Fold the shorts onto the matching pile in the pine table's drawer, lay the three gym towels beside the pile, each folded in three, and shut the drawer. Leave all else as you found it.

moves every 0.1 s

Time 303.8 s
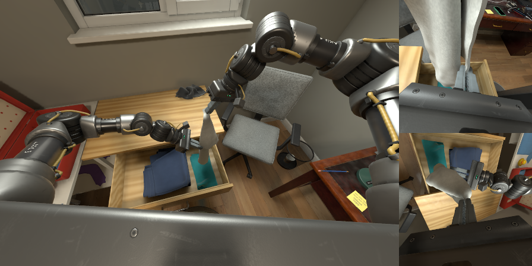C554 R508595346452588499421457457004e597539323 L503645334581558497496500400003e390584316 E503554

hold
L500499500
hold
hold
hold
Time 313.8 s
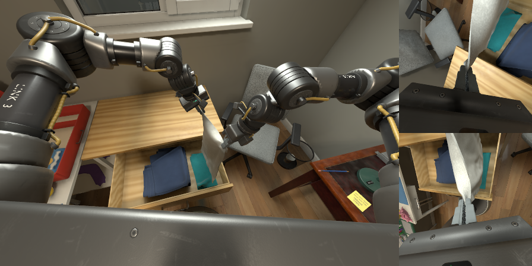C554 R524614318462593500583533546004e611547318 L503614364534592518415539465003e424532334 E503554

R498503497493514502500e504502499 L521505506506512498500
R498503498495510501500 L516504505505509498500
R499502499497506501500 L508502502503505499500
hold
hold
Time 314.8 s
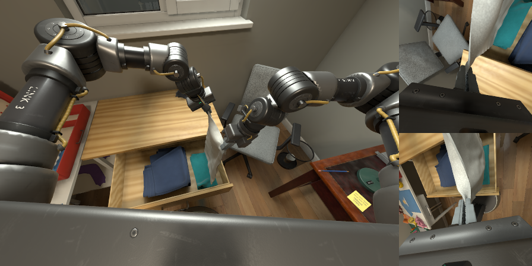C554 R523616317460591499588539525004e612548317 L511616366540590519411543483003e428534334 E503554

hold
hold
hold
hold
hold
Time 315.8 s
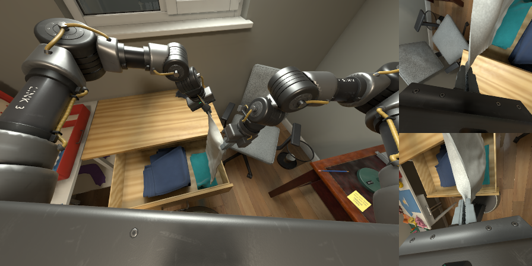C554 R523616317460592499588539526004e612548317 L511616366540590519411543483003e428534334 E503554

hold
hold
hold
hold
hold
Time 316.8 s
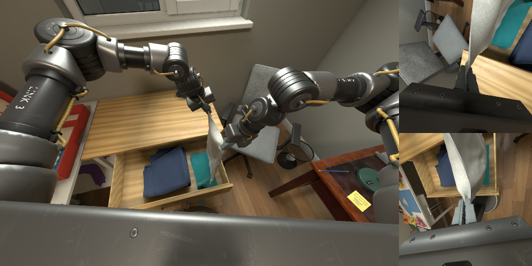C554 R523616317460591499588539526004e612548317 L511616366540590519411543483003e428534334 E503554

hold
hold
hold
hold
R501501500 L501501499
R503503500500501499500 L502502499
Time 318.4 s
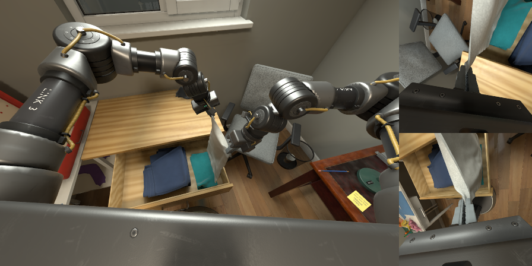C554 R530624316463593501590535525004e615553315 L516620365536591520410539483003e434536335 E503554

R505506499500500499500 L504503500
R504504499 L503502499
hold
hold
hold
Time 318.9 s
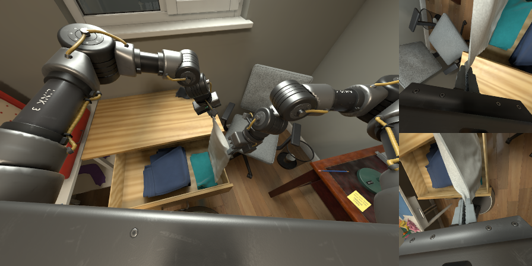C554 R531625316464593501590535526004e616554314 L517621365536591520410539483003e436537335 E503554

hold
R500500500
hold
hold
hold
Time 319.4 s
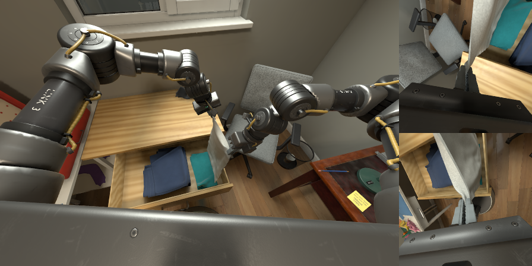C554 R531625316464593501590535526004e616554314 L517621365536591520410539483003e436537335 E503554

hold
hold
hold
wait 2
R503503498 L502502498500500501500
R506506496 L505505496
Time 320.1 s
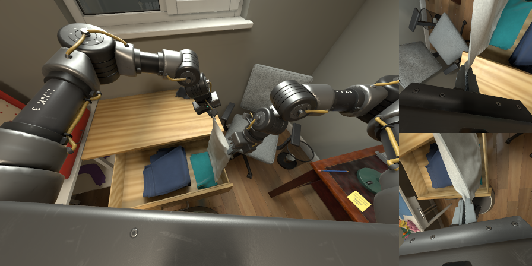C554 R532626316464593501590535526004e617554314 L517621365535591520409539483003e437537335 E503554

R506509495 L505508495501500500500
R503510496 L502509495
R494510496 L494509496502501500500
R486509496 L487509496
R480509496 L482508496502500499500
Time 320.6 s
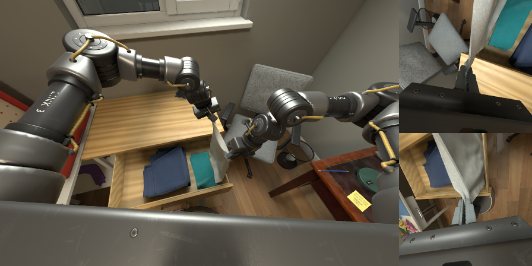C554 R530631313464593501590535526004e615558314 L516626363535591522409539484003e435540335 E503554

R479508496 L481508496
R481509495 L482509497502500499500
R484510496 L485510496
R486511496 L487510496501500500500
R486511497 L487511497501500500500
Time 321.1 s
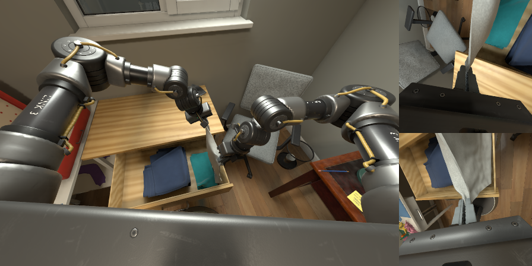C554 R521636311464593501590535526004e606563319 L508630361536590524410540485003e426543335 E503554

R486511497 L487511497502501500500e489503499
R485511497 L486512497e489504499
R486512496 L487511497501500500500
R487513496 L487513496501500500500
R487513496 L487513497502500500500
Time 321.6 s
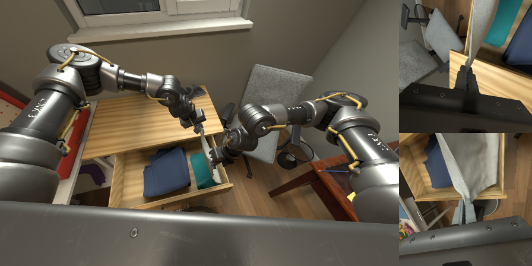C554 R515642310464593501590535526004e598570321 L502636359537589526410541486003e421547335 E503554

R487513497 L487513497
R487513497e486510502 L488513497502500500500
R488514497e487511501 L488514497
R488514496e487511501 L489515497
R488515497 L489515497501500499500
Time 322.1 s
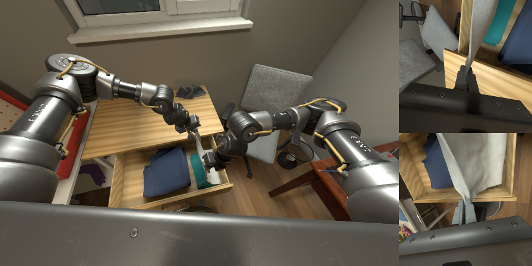C554 R508649308464593501590534525004e591576322 L495644358536589529410541487003e415552334 E503554

R488515497 L488515497502501500500
R489516498 L489515497502501500500
R490516497 L489516497502500500500
R491516497 L490516497
R492513498 L492514498501500500500
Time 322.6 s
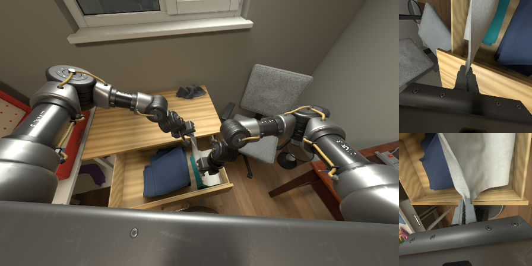C554 R502658307464593501590534526004e586583321 L489652356537588531410542489003e409559332 E503554

R494510498 L494510499
R497505499 L497505499
hold
hold
hold
L500500500
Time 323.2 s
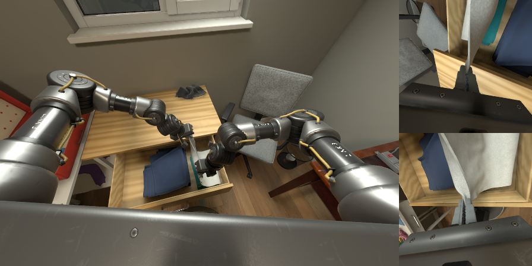C554 R500660306464593501590535526004e584585320 L487655356537588531410542489003e408561331 E503554

hold
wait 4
R502497500 L502496500
R505493501 L505492501
R508488502 L509488502499500500500
R511485502 L511485502
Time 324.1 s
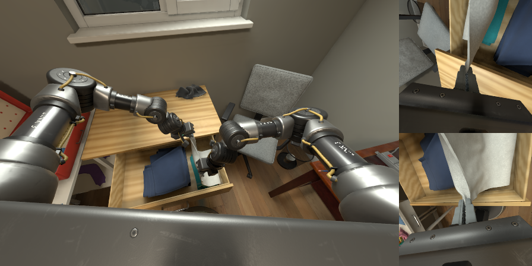C554 R502658307464593501590534525004e586583321 L489652356537588531410542489003e410559332 E503554

R512483502 L512483503499500500500e513485504
R512483503 L512483503498500500500
R512484503 L512484503
R512484503 L511484503498500501500
R512484503 L512484502
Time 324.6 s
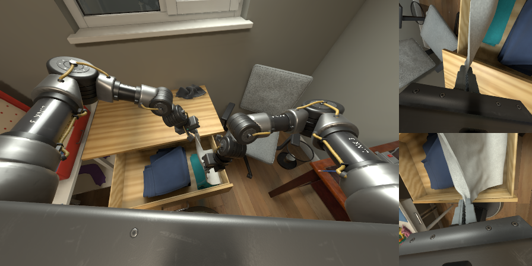C554 R508649308464593501590535526004e592576321 L495644358536589529410541488003e415552334 E503554

R513484503 L513483503499500500500
R514485503e514483500 L513484503498500500500
R513484503 L512484503
R512484503 L512484503499500500500
R512485502 L512485502498500501500
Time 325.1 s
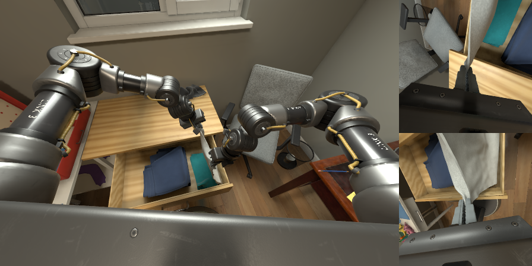C554 R515641310464593501590535526004e599568321 L502636359536589526410541487003e421547335 E503554

R513484503 L513484503
R514484503 L513484503498500500500
R514484503 L513483502498500500500
R513484503 L512483503498500500500
R513484503 L512484503498500500500
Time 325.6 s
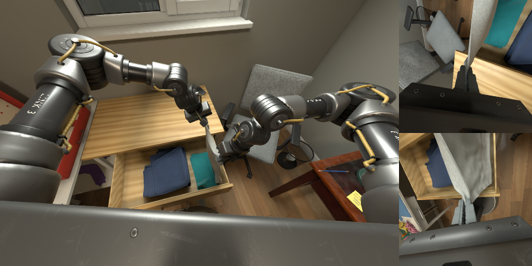C554 R522633312464593501590535526004e606561319 L508628361536591523409540485003e427541335 E503554

R514486504 L512486503498500501500
R516489503 L514489503498500501500
R517492504 L515492503e517493500
R515495503 L513495503e512493499
R511498503 L509497502e509498500
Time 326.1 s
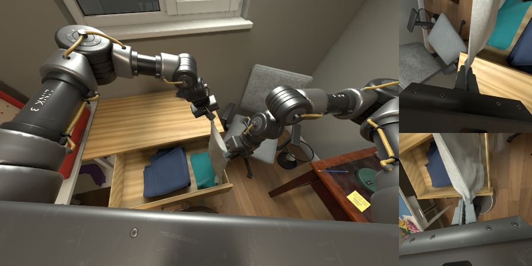C554 R530627314464593501590535526004e615556315 L515623363535591521409538484003e434537335 E503554

R506499501 L504499501e504501500
Le501500500
L499500500
hold
hold
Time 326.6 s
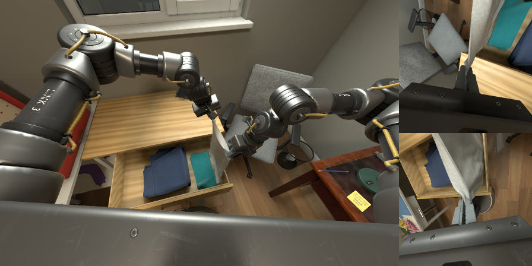C554 R531627314464593501590535526004e617556314 L516622363535591521409538484003e436537335 E503554

hold
hold
hold
hold
hold
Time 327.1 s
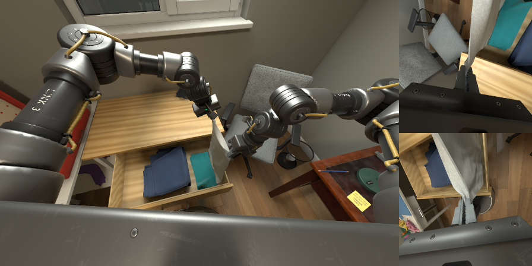C554 R531627314464593501590535526004e617556314 L516622363535591521409538484003e436537335 E503554

hold
hold
hold
hold
hold
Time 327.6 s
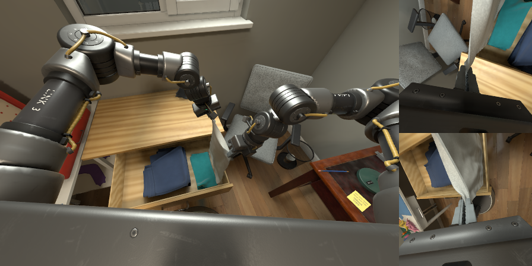C554 R531627314464593501590535526004e616556314 L516622363535591521409538484003e436537335 E503554

hold
hold
hold
hold
hold
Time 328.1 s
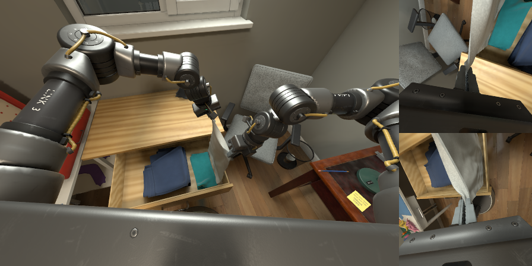C554 R531627314464593501590535526004e616556314 L516622363535591521409538484003e436537335 E503554

hold
hold
hold
R503502501 L500500500
R506504501501498499500 L500501500
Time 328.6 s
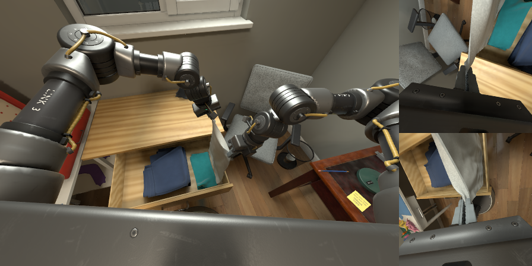C554 R532627314464593501590535526004e617556314 L516622363535591521409538484003e436537335 E503554

R507506501502497500500 L500502500
R505506501502496500500 L499502500
R499505500501497500500 L497502499
R493502498501497501500 L493502498
R488501497501497501500 L489501497
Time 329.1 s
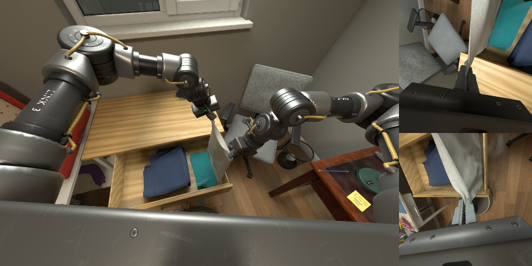C554 R533630314464593501589534531004e617558313 L515623363535591521409538484003e434538335 E503554

R485501496501497501500 L487501497
R484502496500497501500 L486501497
R484502496500497501500 L487502497501500500500
R485501496501498501500 L488502497
R486501496501498502500e488500506 L489502497
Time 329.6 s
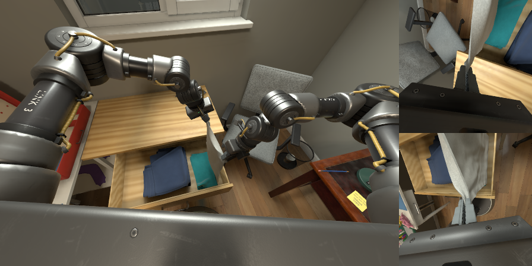C554 R525631312462592500586535537004e611560317 L509624361535591522409539484003e428538335 E503554

R487502496501498502500e489500505 L489502497
R487502497500498501500e491504505 L489503497501500500500
R487502497500498501500e489505505 L490503497501500499500
R487502497501498501500 L490503497
R487502497501498502500 L489503497
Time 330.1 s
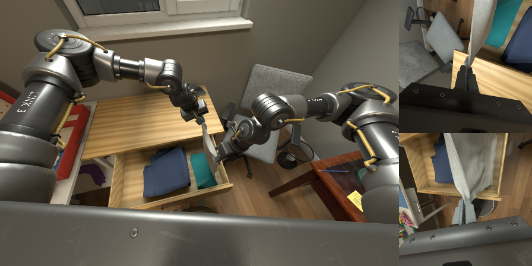C554 R518632311460592500584537540004e605562319 L503625360536591523410540484003e422539334 E503554

R487502497500498502500 L490503498501500500500
R490502497500498501500 L492503498
R493501498 L495502498
R496501498501499501500 L497501499
hold
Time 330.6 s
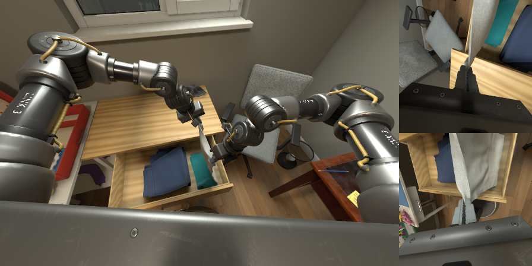C554 R513633310458591499582538542004e602564321 L500627359536590523410540485003e418540334 E503554

hold
hold
hold
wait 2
R500500500 L500500500
R498503501499500499500 L498503501501500500500
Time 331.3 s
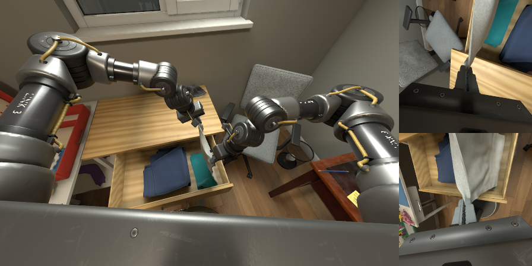C554 R513633310458591500582538542004e602564321 L500627359536590523410540485003e418540334 E503554

R495507501499501499500 L495507501
R490511501499502499500 L491513501501500499500e492506499
R488514502500503499500 L489516502502501499500e491509499
R487516502500503499500 L489518502
R488517501499503499500 L489518502502500499500
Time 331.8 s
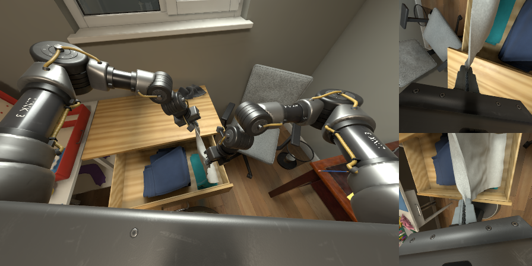C554 R508640310460592500585537538004e596568322 L495634360537589525410541486003e415544333 E503554

R489517500499503498500 L491518502
R490518500499503498500 L491519500502500500500
R491518501500503498500 L491519500502500500500
R491518500500503499500 L491519500502500500500
R492518500500503498500 L492519500502500500500
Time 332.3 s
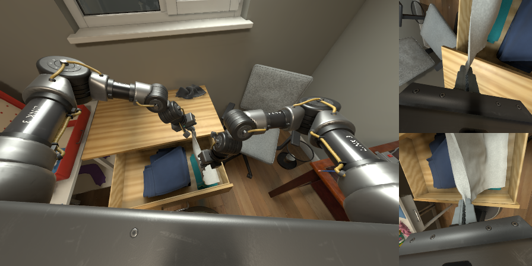C554 R503649311463593501588535533004e589575323 L490644360537588529410542488003e411552332 E503554

R492519499499503498500 L493520500502500500500
R493519500499503498500 L493519500503500500500
R493518500500503498500 L493519500
R495515500 L495516499502500500500
R496511499500502499500 L497512499
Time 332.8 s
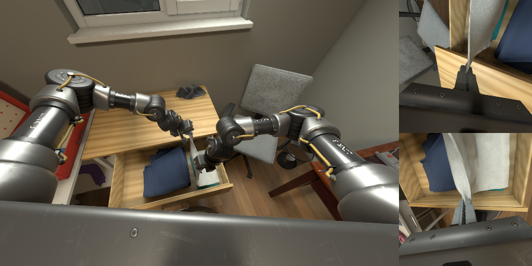C554 R500658311466594502590532529004e583582322 L487654360537587532410542489003e408560331 E503554

R498506499
hold
R501500500
L500500500
hold
hold
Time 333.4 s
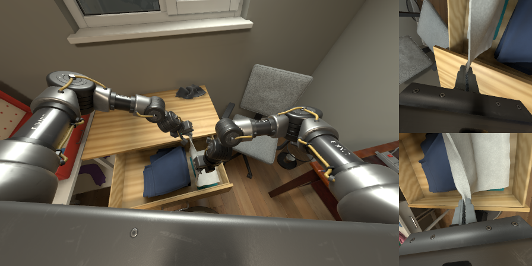C554 R499659310466594502590532529004e582583321 L487655360537587532410542489003e408561331 E503554

hold
R500500500
hold
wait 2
R503497501 L502498501
R507493502e506491502 L504497501e505495502
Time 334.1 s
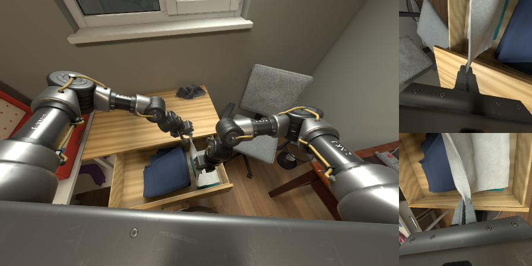C554 R500659311466594502590532529004e583583321 L488654360537587532410542489003e408561331 E503554

R512491503e511489502 L508496502
R515491503 L511497502
R516495503499501500500 L512499502
R516499503 L512501503501501500500
R515504503499501499500 L512505503
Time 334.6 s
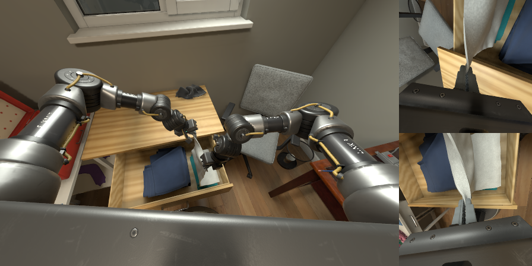C554 R508656312466594501590532528004e590579321 L493654362537587532410542490003e413560332 E503554

R514506503499501499500 L512508503502500500500
R514510504 L513511502
R514513504499501500500 L513514503
R514518503499502500500 L515518503501500501500
R513520502499502500500 L514519503502500501500
